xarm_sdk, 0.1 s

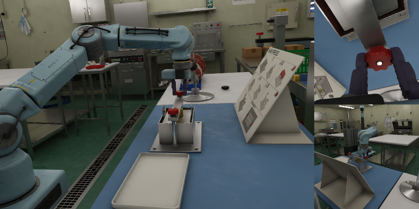R 477 -467 137, 0 0 -100, 20 98 0, 31. Camera -492 -551 364, 95 19 -27, 17 -98 -8
arm.set_servo_cartesian([477.3, -466.9, 136.7, 179.9, 0.1, 168.6])
arm.set_gripper_position(360)

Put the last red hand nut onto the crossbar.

arm.set_servo_cartesian([471.9, -464.7, 135.7, 179.9, 0.1, 147.1])
arm.set_gripper_position(258)
